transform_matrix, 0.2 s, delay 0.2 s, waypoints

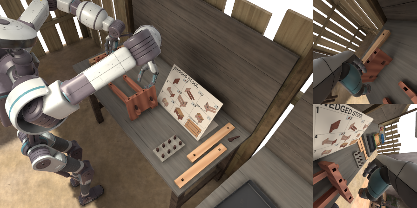R 582 -138 284, -63 0 -78, 14 -98 -12, 43, tips 22 26 153, 30 89 155, 6 90 154. L 596 279 218, -34 -12 -93, -16 -97 18, 42, tips 21 -26 153, 30 -89 154, 6 -89 154. Base. Camera 53 -946 1323, 37 48 -79, 79 -61 0
right matrix: 0.762 0.145 -0.632 0.582 0.186 -0.982 -0.001 -0.138 -0.621 -0.117 -0.775 0.284; gripper: 0.043; thumb: 0.022 0.026 0.153; index: 0.030 0.089 0.155; middle: 0.006 0.090 0.154
left matrix: 0.928 -0.160 -0.336 0.596 -0.211 -0.970 -0.119 0.279 -0.307 0.182 -0.934 0.218; gripper: 0.042; thumb: 0.021 -0.026 0.153; index: 0.030 -0.089 0.154; middle: 0.006 -0.089 0.154
base: 0.000 0.000 0.000

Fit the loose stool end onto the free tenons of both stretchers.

right matrix: 0.774 -0.090 -0.626 0.574 -0.064 -0.996 0.065 -0.121 -0.630 -0.010 -0.777 0.227; gripper: 0.042; thumb: 0.021 0.026 0.153; middle: 0.005 0.090 0.154
left matrix: 0.941 0.029 -0.336 0.612 -0.037 -0.981 -0.190 0.338 -0.335 0.192 -0.922 0.208; thumb: 0.021 -0.027 0.153; index: 0.030 -0.089 0.155
